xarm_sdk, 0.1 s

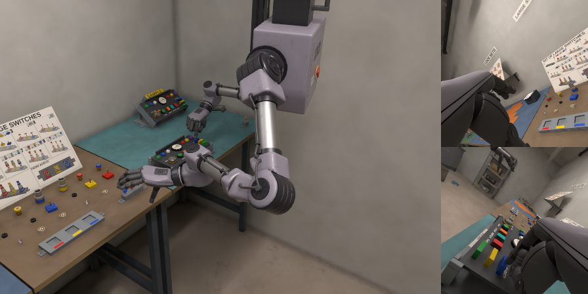R 468 -294 79, 8 34 -93, 24 90 35, 0, tips 21 44 81, 21 53 126, 5 43 75, -11 40 66, -27 37 60. L 379 372 227, 61 22 -77, -72 -26 -64, 96, tips 15 12 123, 26 -105 124, 5 -106 125, -16 -106 122, -40 -102 103. Base. Camera -229 1263 981, 30 -82 -49, -94 -35 1
right.set_servo_cartesian([468.4, -294.0, 79.5, 159.2, -0.4, 165.5])
right.set_gripper_position(0)
right.move_thumb(21.2, 43.8, 80.7)
right.move_index(20.9, 52.7, 126.2)
right.move_middle(5.0, 43.3, 74.7)
right.move_ring(-11.3, 40.2, 66.2)
right.move_little(-26.9, 37.1, 60.0)
left.set_servo_cartesian([379.4, 371.8, 227.0, -140.0, -0.1, -70.2])
left.set_gripper_position(850)
left.move_thumb(15.0, 12.0, 123.1)
left.move_index(25.9, -105.5, 124.4)
left.move_middle(5.0, -106.2, 125.3)
left.move_ring(-16.1, -106.3, 121.7)
left.move_little(-39.7, -102.0, 103.2)
base.move(0.0, 0.0, 0.0)

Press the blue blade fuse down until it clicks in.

right.set_servo_cartesian([464.9, -290.4, 71.1, 160.2, -0.2, 165.1])
right.move_index(20.9, 47.0, 124.2)
right.move_middle(5.0, 43.5, 75.3)
right.move_ring(-11.1, 39.5, 66.9)
right.move_little(-26.9, 36.6, 60.7)
left.set_servo_cartesian([378.4, 373.4, 227.4, -140.0, -0.1, -70.2])
base.move(0.1, 0.1, 0.0)
